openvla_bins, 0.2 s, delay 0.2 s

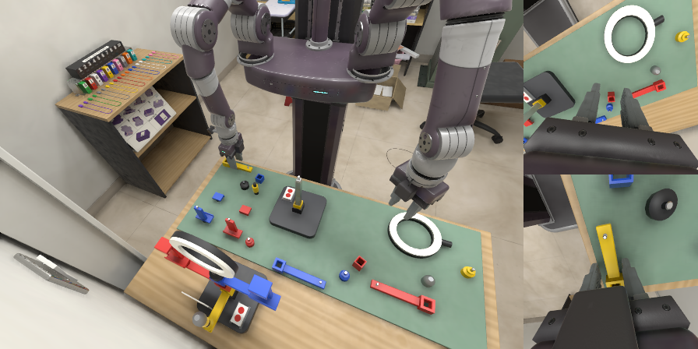R -102 -50 987, 11 61 78, -42 74 -52, 37. L 347 80 609, 11 62 77, 48 65 -59, 36. Base. Camera 765, -11 -62 -78

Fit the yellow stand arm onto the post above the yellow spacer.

128 129 129 129 129 128 1 128 128 128 128 128 128 98 128 128 128
